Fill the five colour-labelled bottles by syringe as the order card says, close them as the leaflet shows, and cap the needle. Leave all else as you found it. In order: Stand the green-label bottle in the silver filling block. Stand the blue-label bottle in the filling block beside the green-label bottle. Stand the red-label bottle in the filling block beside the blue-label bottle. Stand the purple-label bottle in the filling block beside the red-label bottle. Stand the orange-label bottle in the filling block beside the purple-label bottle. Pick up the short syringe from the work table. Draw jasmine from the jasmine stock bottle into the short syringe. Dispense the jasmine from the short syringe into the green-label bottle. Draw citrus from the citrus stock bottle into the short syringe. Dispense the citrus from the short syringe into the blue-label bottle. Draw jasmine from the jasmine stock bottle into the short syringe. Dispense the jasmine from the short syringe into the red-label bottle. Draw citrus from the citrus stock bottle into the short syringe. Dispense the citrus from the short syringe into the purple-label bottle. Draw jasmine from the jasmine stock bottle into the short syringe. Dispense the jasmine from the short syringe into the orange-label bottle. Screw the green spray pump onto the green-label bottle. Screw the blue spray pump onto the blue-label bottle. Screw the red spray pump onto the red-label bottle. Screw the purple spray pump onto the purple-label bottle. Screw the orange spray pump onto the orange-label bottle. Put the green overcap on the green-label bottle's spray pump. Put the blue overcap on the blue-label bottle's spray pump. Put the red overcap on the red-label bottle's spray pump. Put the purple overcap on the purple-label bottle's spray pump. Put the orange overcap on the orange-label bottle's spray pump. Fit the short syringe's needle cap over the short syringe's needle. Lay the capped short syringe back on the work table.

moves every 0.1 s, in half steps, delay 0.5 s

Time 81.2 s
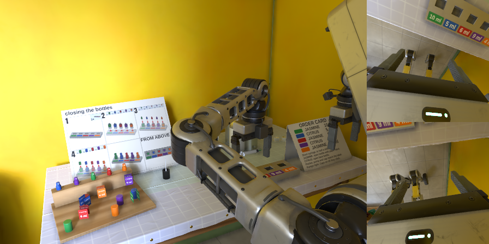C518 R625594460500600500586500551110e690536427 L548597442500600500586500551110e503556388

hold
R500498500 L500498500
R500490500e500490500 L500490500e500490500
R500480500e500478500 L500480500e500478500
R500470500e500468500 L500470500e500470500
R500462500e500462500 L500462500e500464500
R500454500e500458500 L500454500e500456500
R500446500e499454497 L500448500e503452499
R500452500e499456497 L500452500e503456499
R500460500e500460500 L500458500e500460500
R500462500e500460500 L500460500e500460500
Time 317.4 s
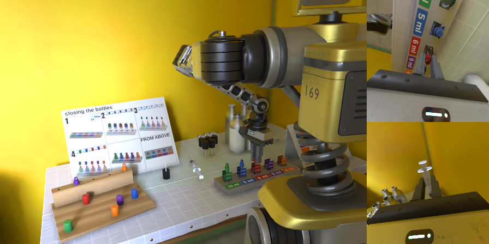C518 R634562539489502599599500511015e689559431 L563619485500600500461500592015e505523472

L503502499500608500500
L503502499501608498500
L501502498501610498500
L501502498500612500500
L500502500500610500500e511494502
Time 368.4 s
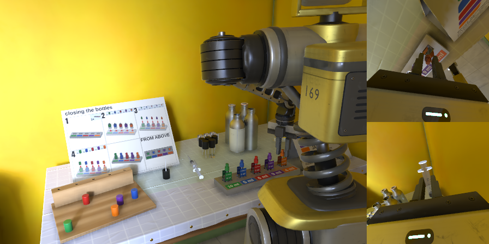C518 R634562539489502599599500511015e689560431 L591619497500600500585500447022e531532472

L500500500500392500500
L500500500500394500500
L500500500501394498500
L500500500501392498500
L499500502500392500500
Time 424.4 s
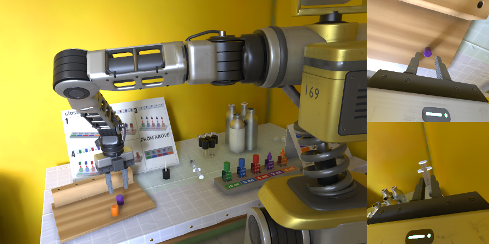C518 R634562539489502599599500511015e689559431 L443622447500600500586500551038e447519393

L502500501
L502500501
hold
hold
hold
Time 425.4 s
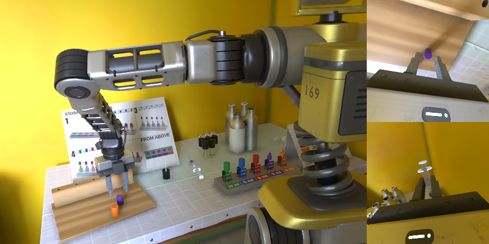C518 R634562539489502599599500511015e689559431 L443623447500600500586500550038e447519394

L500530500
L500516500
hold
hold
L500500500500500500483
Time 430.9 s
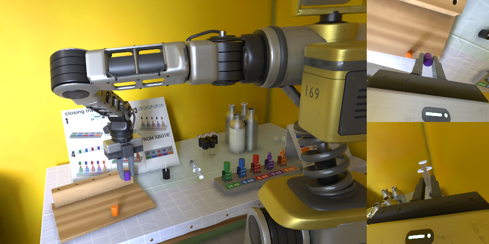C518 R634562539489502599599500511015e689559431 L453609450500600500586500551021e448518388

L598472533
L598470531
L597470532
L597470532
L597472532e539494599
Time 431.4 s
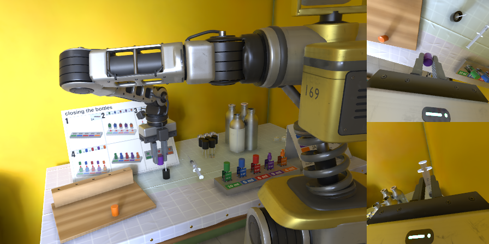C518 R634562539489502599599500511015e689559431 L483600460500600500586500551021e447519406

L597472532e549486602
L597472532e557492594
L598478533e564498590
L601490533e574502587
L600504534e581508580
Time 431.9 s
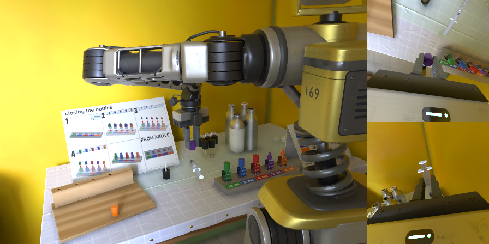C518 R634562539489502599599500511015e689559431 L510592469500600500586500551021e454519432

L598518533e585516570
L595532531e583522559
L591540530
L589544532
L591546530
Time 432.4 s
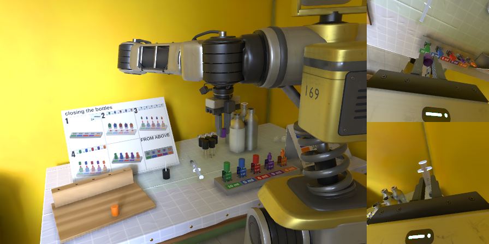C518 R634562539489502599599500511015e690559432 L534587477499600500586501551021e468518452

L585546529
L574544526
L548542518
L523538509
L507522505
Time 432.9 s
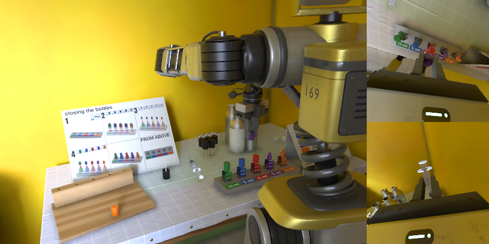C518 R634562539489502599599500511015e690559431 L560595486500600500586501551021e492524468

L501508503
hold
hold
hold
hold
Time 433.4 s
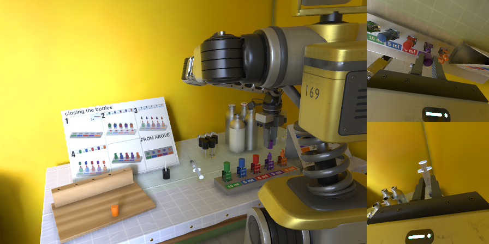C518 R634562539489502599599500511015e689559432 L577607491500600500586500551021e510532472

hold
hold
L500510500
L501522498
L501528498
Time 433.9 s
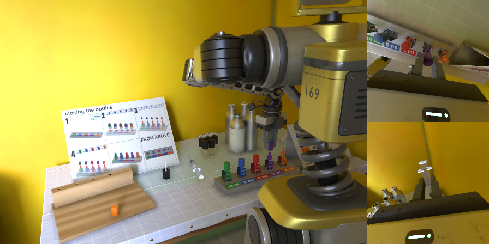C518 R634562539489502599599500511015e690559431 L577608491500600500586500551021e510533472

L501526498500506500500
L500520500500542500500
L500514500500582500500
L500510500500600500500
L500508500500604500500
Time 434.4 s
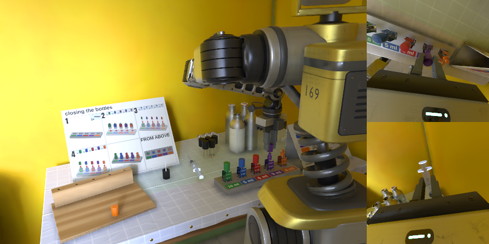C518 R634562539489502599599500511015e690559431 L577610491500600500586500551021e511534472

L500506500500604500500
L500504500500604500500
L500502500500604500500
L501502498500596500500
L501502498500560500500
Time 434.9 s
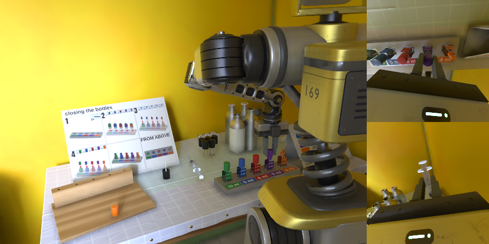C518 R634562539489502599599500511015e690559431 L577615491500600500600500503021e512535471

L500500500500522500500
L499500502
hold
hold
hold
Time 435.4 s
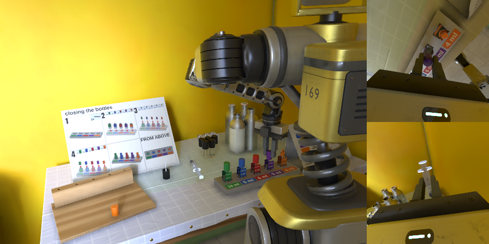C518 R634562539489502599599500511015e690559431 L577617491500600500560500420021e513533472

L500506500
L500514500
L500516500
L498518499
L498520499
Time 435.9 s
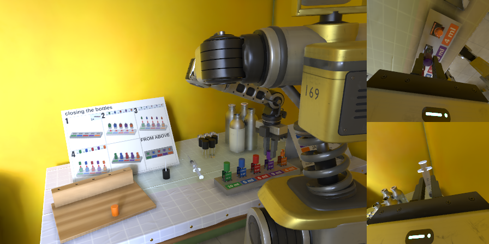C518 R634562539489502599599500511015e690559431 L577617491500600500552500414021e513533472

hold
hold
L498508499
L498500499500500500511
L498498499
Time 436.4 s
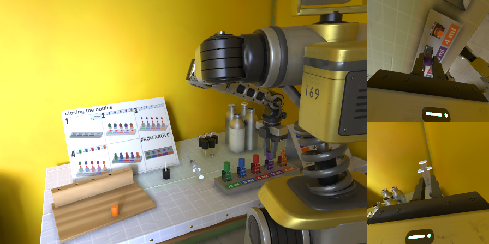C518 R634562539489502599599500511015e689559431 L577618491500600500552500414021e514534472

hold
hold
L500496500
L498474499
L491448496500496500500
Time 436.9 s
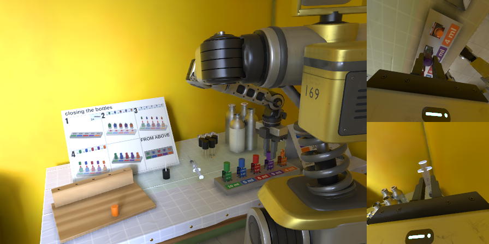C518 R634562539489502599599500511015e689559431 L577618491500600500552500414023e514533472

L464438485498486499500
L437442472497474498500
L420448465496466499500
L412452462496464499500
L411454461494464498500
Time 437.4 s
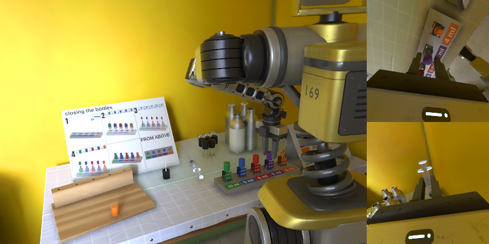C518 R634562539489502599599500511015e690559431 L577615491500600500552500414032e513532472

L409454460495462497503
L407460458494462498500
L406470457494462498500e410476433
L403484458496460499500e414480420
L400498456494460501500
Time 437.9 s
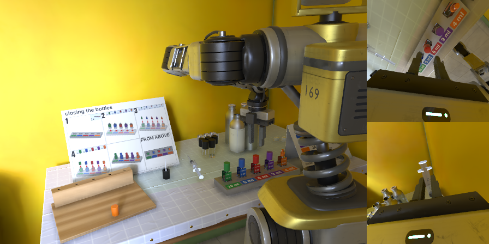C518 R634562539488502599599500512015e690559431 L560600484502600498570498429032e493522468

L402512455493462500500
L403520458493464500500
L403526458493464500500
L404528456493462500500
L404528456494462501500
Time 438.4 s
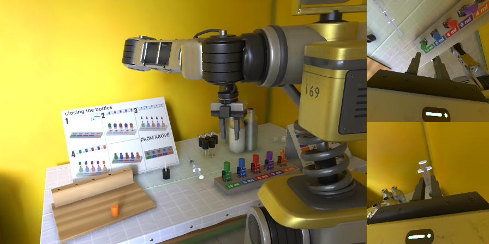C518 R634562539489502599599500511015e689559431 L534591473505600496591493459035e467515451

L403528458494464501500
L403526458492464502500
L405526459492464502503
L405526459493464503500
L403526458493464503500
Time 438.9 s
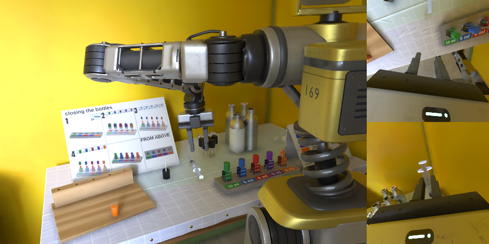C518 R634562539488502599599500512015e689559431 L508596461508599492599491494035e450518422

L403528458493464503500
L403528458492464502500e509502451
L403526458492464502500e510506461
L406526460493464503500
L412536462493466503500
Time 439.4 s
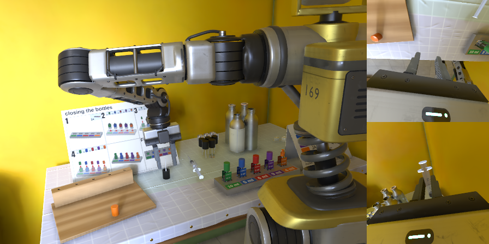C518 R634562539489502599599500511015e689559431 L481603449511599489596493529038e447518396

L423546464493470503500
L449550479496482502500
L477550491499492502500
L494532498
hold
